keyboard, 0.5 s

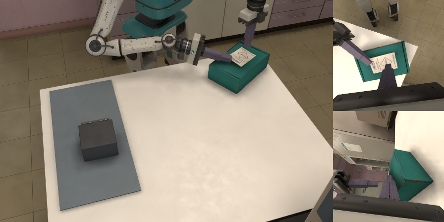R 256 937 1180, 96 18 -21, -17 98 4, 0. L 334 895 1221, -2 100 -4, 74 5 68, 0. Base. Camera 1030, 0 73 68, 100 0 0

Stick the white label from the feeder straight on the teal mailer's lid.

L> d5 f49 w11 i2 q4 l1
